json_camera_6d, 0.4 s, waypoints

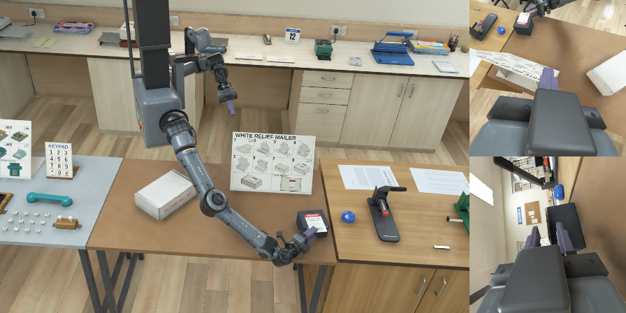R 347 338 1870, 73 -38 57, -4 80 59, 35. L -10 -214 2085, 29 94 -20, -96 28 -7, 0. Base. Camera 1442, 4 -80 -59
{"right": {"position": [0.347, 0.338, 1.870], "rotation": [0.685, 0.455, -0.569, -0.041, 0.804, 0.594], "gripper": 0.035}, "left": {"position": [-0.010, -0.214, 2.085], "rotation": [0.016, -0.210, -0.978, -0.958, 0.277, -0.075], "gripper": 0.000}, "base": [0.000, 0.000, 0.000]}

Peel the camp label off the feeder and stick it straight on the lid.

{"right": {"position": [0.349, 0.337, 1.872], "rotation": [0.684, 0.456, -0.570, -0.043, 0.804, 0.593], "gripper": 0.035}, "left": {"position": [-0.010, -0.214, 2.086], "rotation": [0.016, -0.210, -0.977, -0.958, 0.276, -0.075], "gripper": 0.000}, "base": [0.000, 0.000, 0.000]}
